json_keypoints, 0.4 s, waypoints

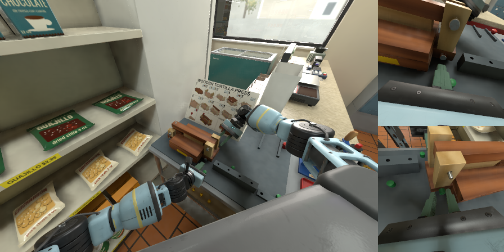R 536 -324 885, -16 71 -69, 80 50 34, 25. L 448 -185 850, 55 -72 -42, -79 -61 0, 0. Base. Head -17 41. Camera 130 -24 1421, 72 -21 -66, -28 -96 0
{"right": {"points": [554.7, -409.4, 968.0, 518.2, -335.5, 877.9, 553.8, -313.2, 892.9]}, "left": {"points": [381.6, -98.8, 900.9, 440.1, -191.1, 850.3, 455.9, -179.0, 850.3]}, "base": [0.0, 0.0, 0.000], "head": [-0.288, 0.722]}

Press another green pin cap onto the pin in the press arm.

{"right": {"points": [526.3, -429.4, 971.5, 474.1, -351.1, 892.3, 526.2, -338.6, 888.6]}, "left": {"points": [381.5, -98.9, 900.8, 439.9, -191.2, 850.2, 455.8, -179.0, 850.2]}}
